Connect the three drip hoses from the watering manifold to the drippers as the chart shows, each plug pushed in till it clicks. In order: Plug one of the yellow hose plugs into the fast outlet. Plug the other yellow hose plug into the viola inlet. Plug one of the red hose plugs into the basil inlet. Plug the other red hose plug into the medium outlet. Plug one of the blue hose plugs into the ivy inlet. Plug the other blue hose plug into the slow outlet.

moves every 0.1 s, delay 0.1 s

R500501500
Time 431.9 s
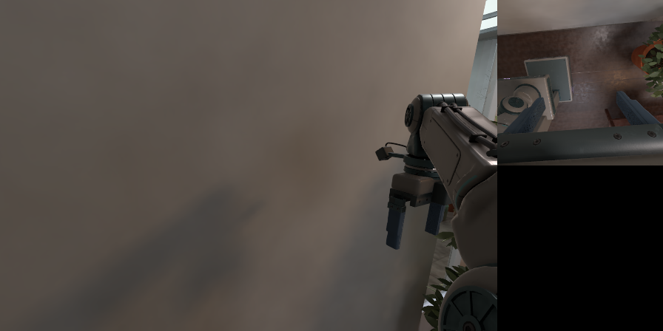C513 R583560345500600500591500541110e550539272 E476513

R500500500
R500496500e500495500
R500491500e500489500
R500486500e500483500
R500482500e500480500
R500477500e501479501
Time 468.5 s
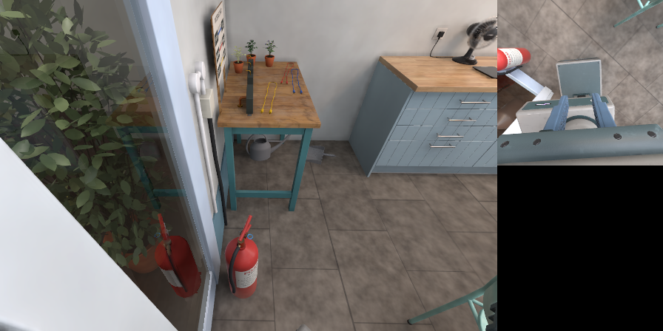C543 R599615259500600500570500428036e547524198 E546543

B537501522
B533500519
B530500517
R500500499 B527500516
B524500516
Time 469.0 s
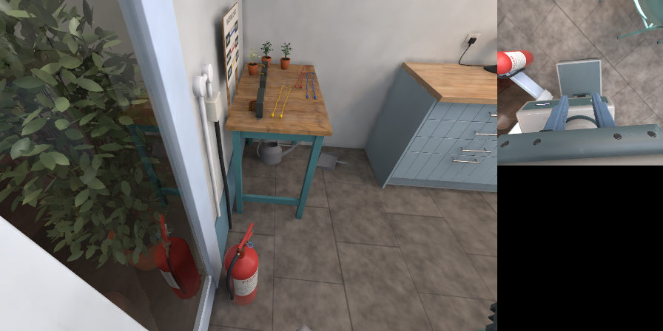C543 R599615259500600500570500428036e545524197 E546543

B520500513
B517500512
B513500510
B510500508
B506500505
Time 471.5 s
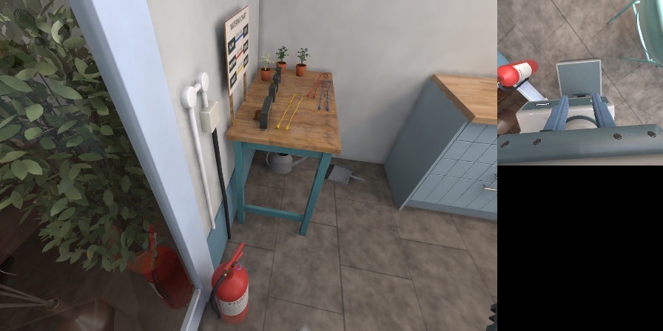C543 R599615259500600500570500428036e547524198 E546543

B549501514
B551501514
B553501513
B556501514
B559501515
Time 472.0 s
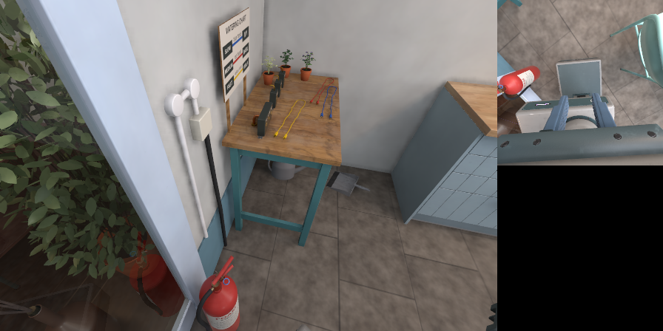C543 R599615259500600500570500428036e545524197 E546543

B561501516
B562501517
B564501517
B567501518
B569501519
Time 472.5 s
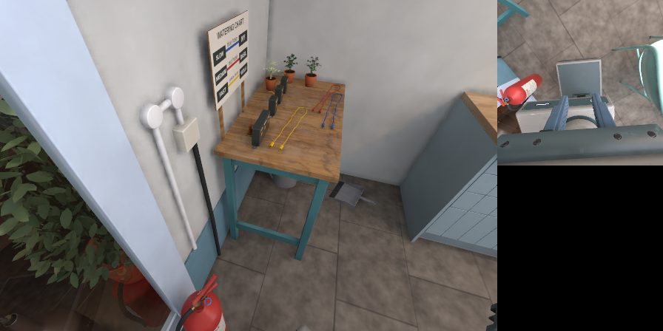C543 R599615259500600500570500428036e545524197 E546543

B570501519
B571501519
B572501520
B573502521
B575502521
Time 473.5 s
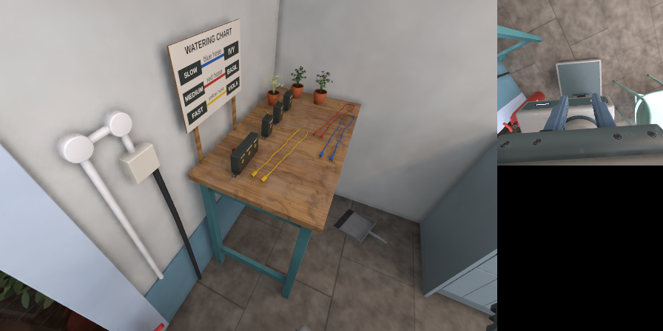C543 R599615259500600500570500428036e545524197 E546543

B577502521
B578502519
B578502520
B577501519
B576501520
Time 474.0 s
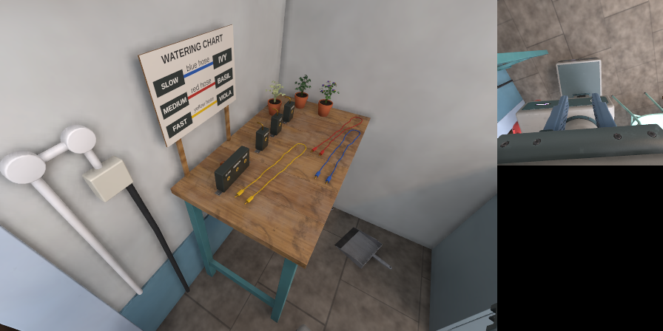C543 R599615259500600500570500428036e548524199 E546543

B575502521
B575502522
B574502519
B573501518
B571501518
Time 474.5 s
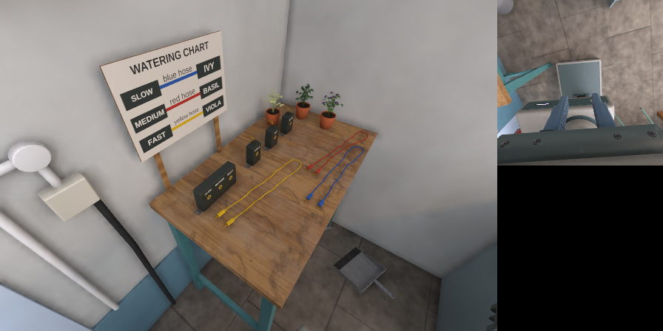C543 R599615259500600500570500428036e545524196 E546543

B570501518
B569501519
B567501519
B565501518
B563501518
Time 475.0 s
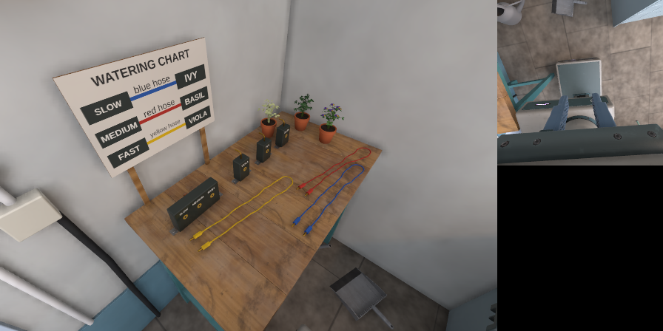C543 R599615259500600500570500428036e548524199 E546543

B561501517
B559501516
B557501515
B554501514
B551501514
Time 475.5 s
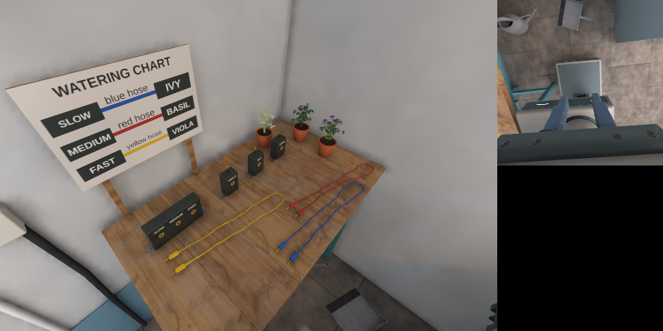C543 R599615259500600500570500428036e545524196 E546543

B549501513
B547501512
B544501511
B540501510
B537501509
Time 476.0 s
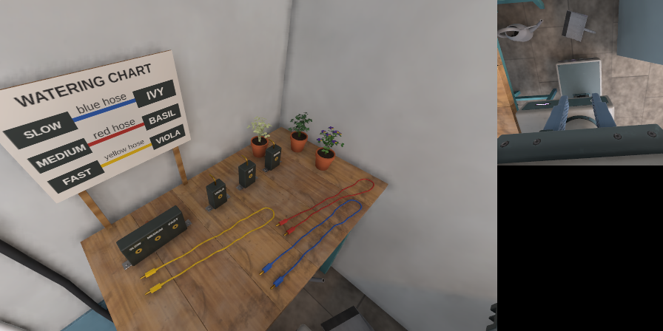C543 R599615258500600500570500428036e545524196 E546543

B534501508
B532501507
B529500506
B525500504
B521500504
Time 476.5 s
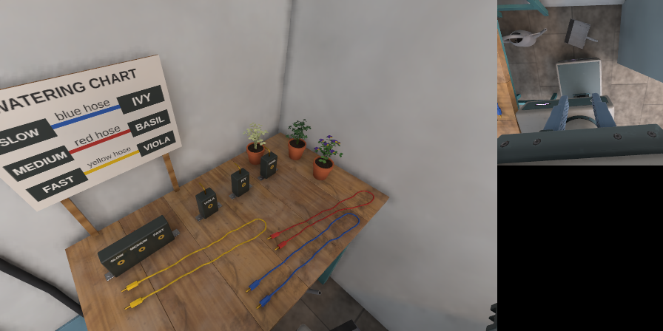C543 R599615259500600500570500428036e545524196 E546543

B518500505
B515500505
B512500504
B509500504
B505500503
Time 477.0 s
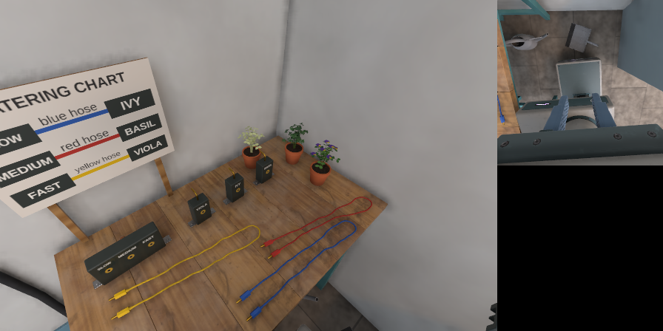C543 R599615259500600500570500428036e545524196 E546543

hold
hold
hold
hold
R487497502501494499500 B500500500
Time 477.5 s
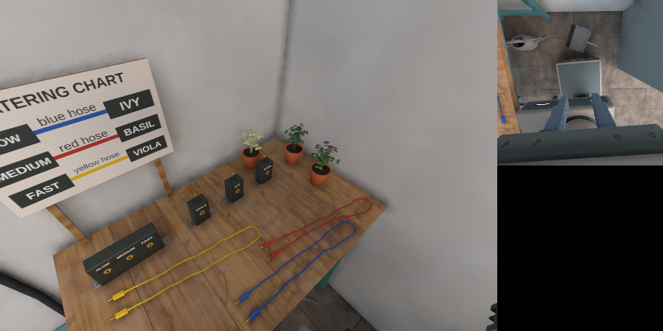C543 R599615259500600500570500428036e545524197 E546543

R471494505501486499500
R454491508502478499500
R444489511503473499500
R438489511503471499500
R437490512503470499500
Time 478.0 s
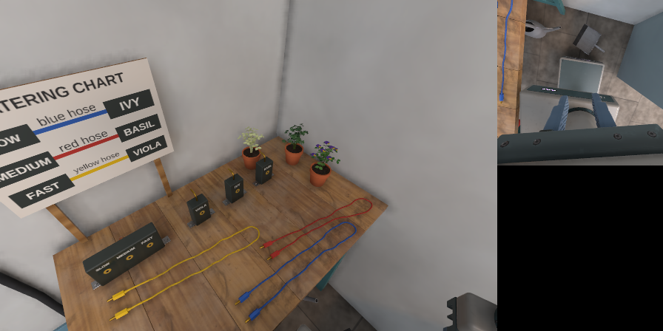C543 R581612262502600503588500452036e543529184 E546543

R436492513503469500500
R435494513504469500500
R434498512504469501500e525499500
R433501512504468502500e525493511
R434504513503468502500
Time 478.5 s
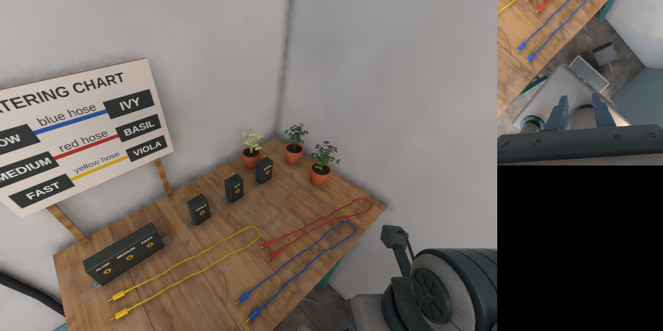C543 R547608268501599510600499506036e551532176 E546543

R433506513503469503500
R433510512503469503500
R434512512503469503500
R433513511503470504500
R433513511503470504500
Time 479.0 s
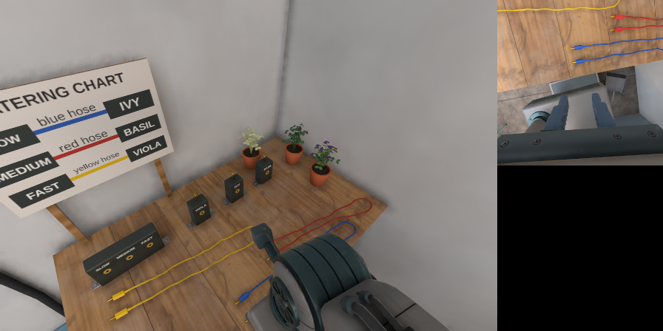C543 R508613275490599513577499564036e556523199 E546543

R433513511503469504500
R433513511502469505500
R433513511501469505500
R434513511501469505500
R434514510501470505500
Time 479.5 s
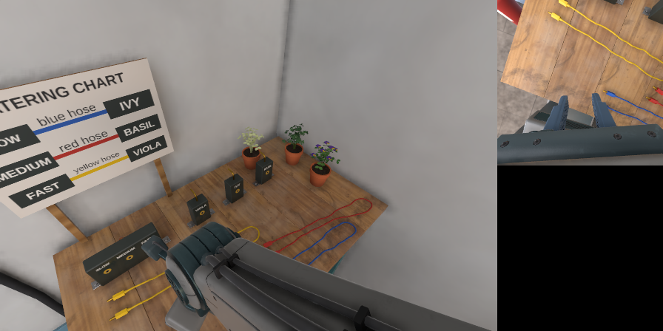C543 R473620280477597507530500595036e545521231 E546543

R434514510501470504500
R434514510500469504500
R435514510499469505500
R437518509499471505500
R441525508499473504500
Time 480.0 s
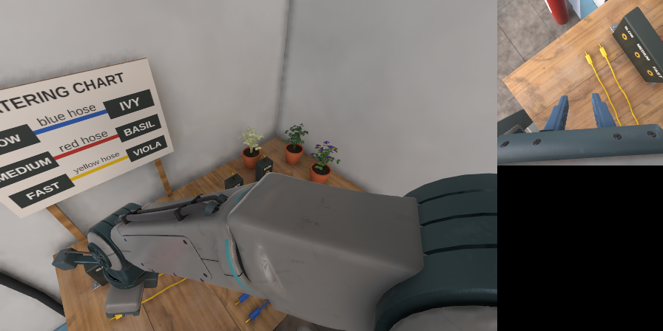C543 R442626284471596493479501598036e531530257 E546543

R455539507499479503500e461540539
R471550505499486503500
R486545503500493502500
R496534502
R500519501
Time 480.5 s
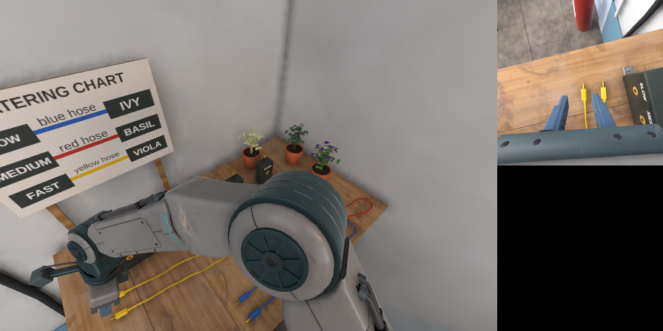C543 R421646286471594482448501585036e513549276 E546543

hold
hold
hold
hold
R501514501
R501527502500501500500
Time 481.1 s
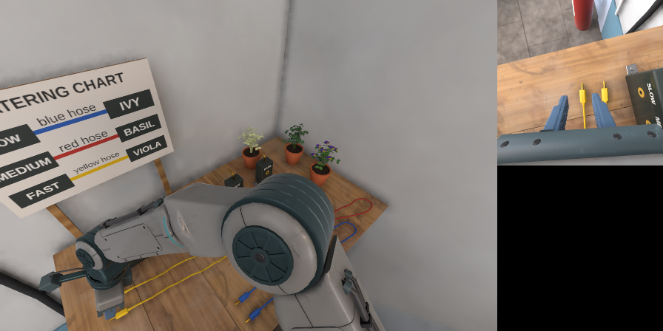C543 R421651287471594482448500586036e512551278 E546543

R500532503
R500527502
R500516501
R500505501501501501500
hold
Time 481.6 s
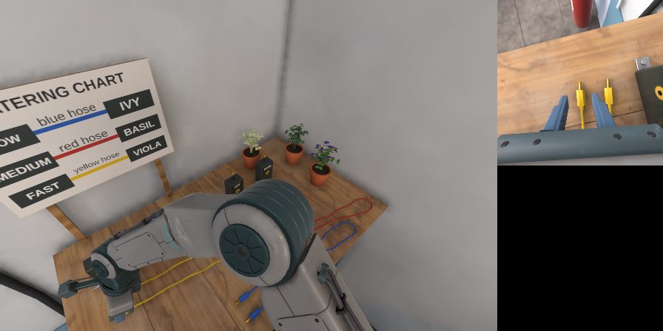C543 R421664288471594482449500586036e508557282 E546543

R501499499500500500500
hold
R500500500
R500501500500500500492
R500507500
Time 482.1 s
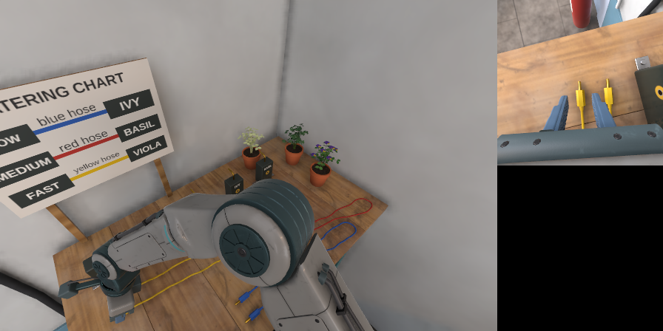C543 R421664288470594483449500586036e508557282 E546543

R499513500
R500515500
R500512500500499500500
R500508500
R500504500
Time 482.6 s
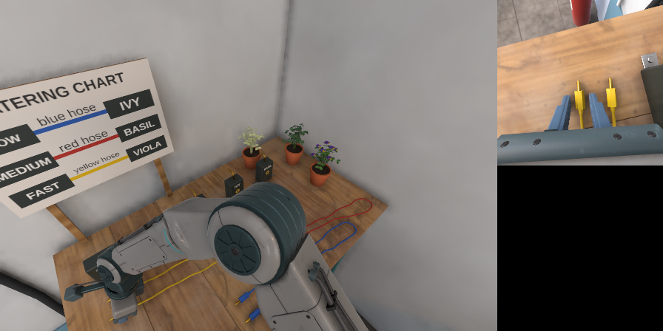C543 R421670288471594482449500586028e506560283 E546543

hold
R500501500500500500472
hold
hold
hold
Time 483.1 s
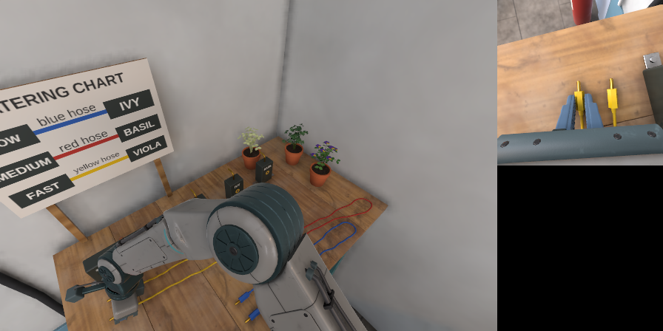C543 R421670288471594482449500586013e506561284 E546543

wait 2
R500489500
R501475501500502500500
R504462504500508500500
R508458508500515500500
R513471512500522500500
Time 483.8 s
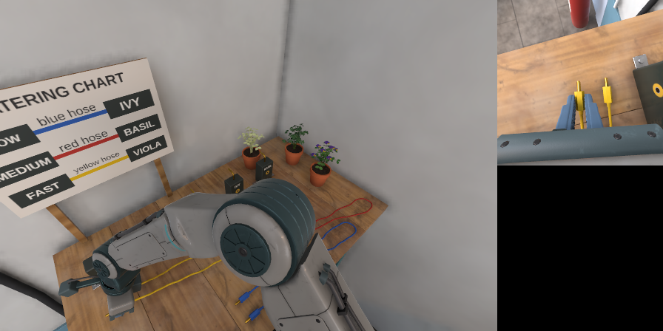C543 R422659289469594485456500590013e511552278 E546543

R516489515500527500500
R516499517500530500500
R517501518500530500500
R518501517500530500500
R518501517500530500500
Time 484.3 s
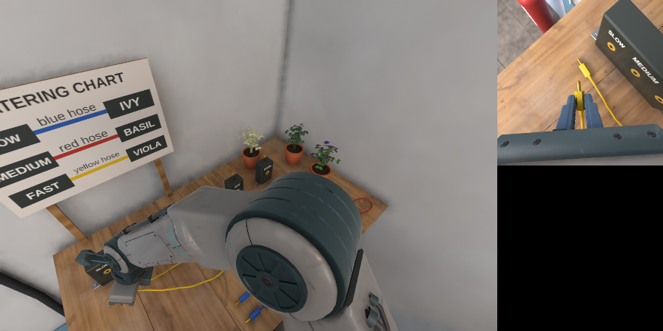C543 R429654297465594500500500600013e514544271 E546543

R518501517501530499500
R518501517501530499500
R518501517500530500500
R517502519500530500500
R509505524500526500500
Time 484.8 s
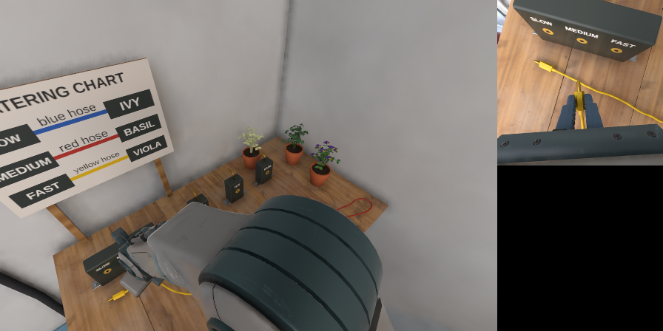C543 R439655306471594518554500584013e510540259 E546543

R499508529501521500500
R492508527501512499500
R489506520500504500500
R492502510500501500500
hold
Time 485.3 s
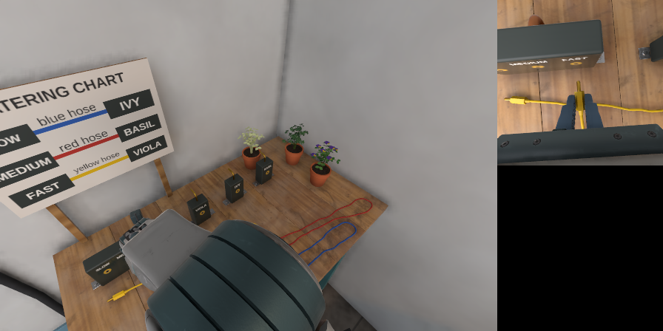C543 R438658320478594526577500564013e501546259 E546543

hold
hold
hold
R498500501
R497500503
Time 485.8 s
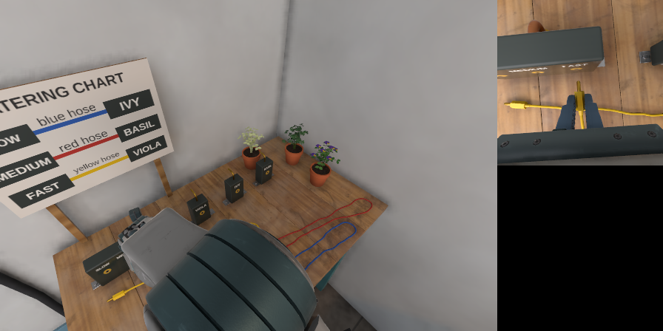C543 R438658320478594527577500563013e501546259 E546543

R496500504
R496500504500499501500
R496500504
R497500505
R496500504
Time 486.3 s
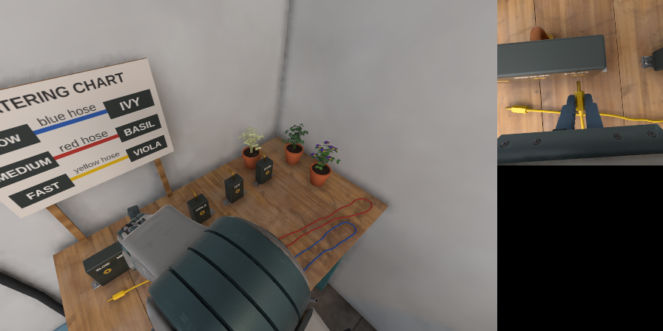C543 R435658322477594526577500564013e500547261 E546543

R496500504e495504499
R497500504e495504499
R497499504e497503501
R497499505e498503503
R496499505e498503503
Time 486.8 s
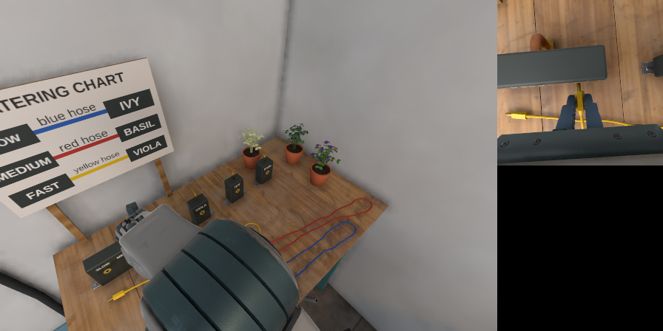C543 R433658324478594526577500564013e498550262 E546543

R495499506e498503503
R494499507
R495499507
R494499508
R493499509
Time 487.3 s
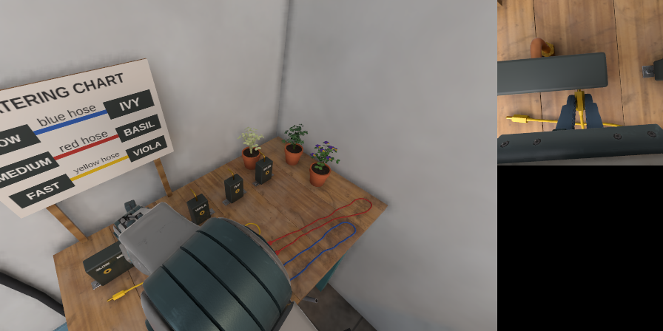C543 R432658326479594525577500564013e497551263 E546543

R492500510
R494499508
hold
hold
R498499503
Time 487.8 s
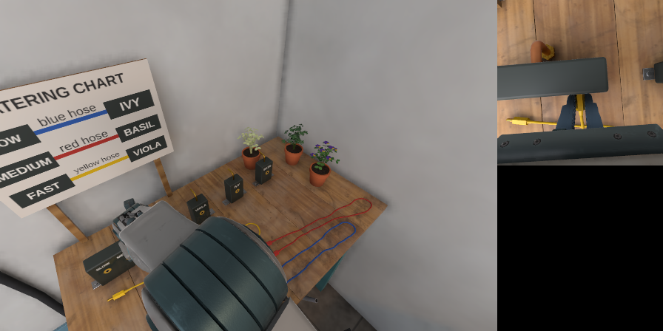C543 R431658327479595525577500564013e496552264 E546543

R501499499
R502499498
hold
hold
R501499499500500500500
hold
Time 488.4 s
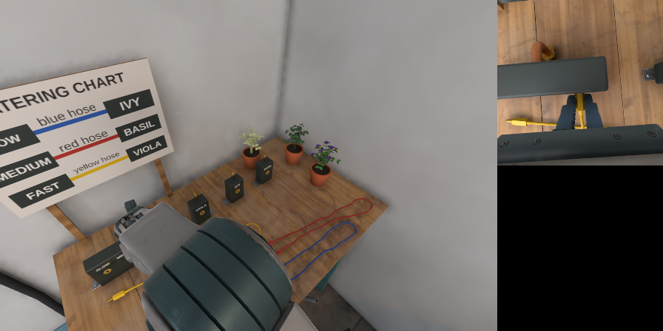C543 R432658326477594526577501564013e498551263 E546543

hold
hold
R500499500
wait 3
R500500500500500500510
R500500500500500500509
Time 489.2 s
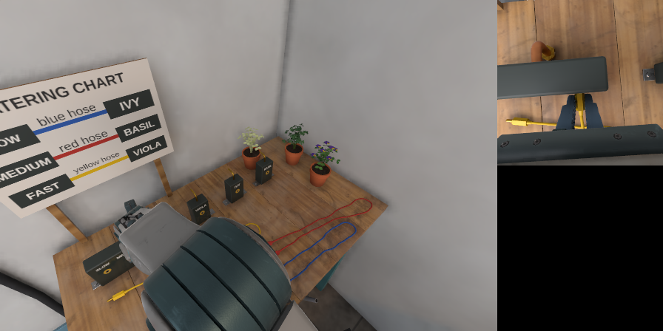C543 R432658326477594526577501564013e497551263 E546543

R501500499500500500513
R503491497
R506479493
R505474485501493500500
R499479478502481501500
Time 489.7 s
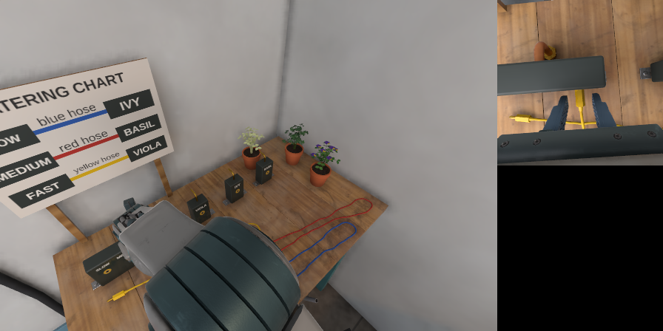C543 R433653324477594526576500565036e501546260 E546543

R494488475502472502500
R490495475502469503500
R488498476501468504500
R486499478501468504500
R486500480500468504500
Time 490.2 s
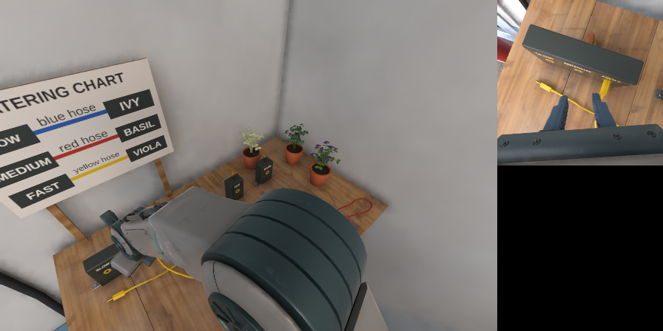C543 R429648311461591513533500594036e513543268 E546543

R484500480500468504500
R483500482500468504500
R482500484499468504500
R482502486498468504500
R482507488498469504500
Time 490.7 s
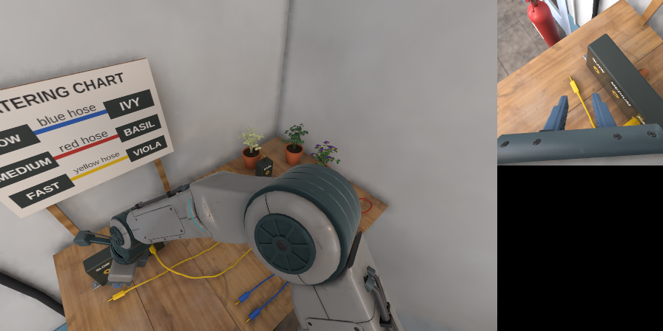C543 R421648302455589491480500598036e518550281 E546543

R486514491499476503500
R492522495499487501500e490522512
R497519497
R499509498500499501500
hold
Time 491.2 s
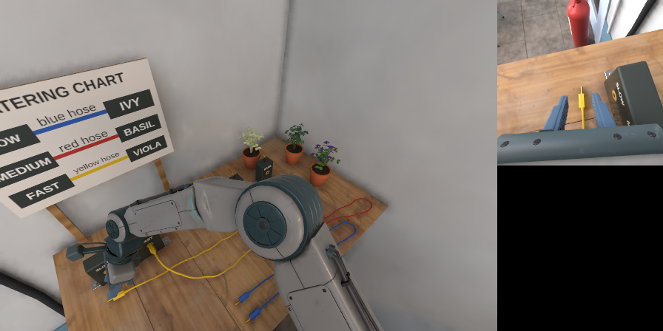C543 R415656298458587473447501585036e514564291 E546543

R501499500
hold
hold
R500507500500501500492
R500516501
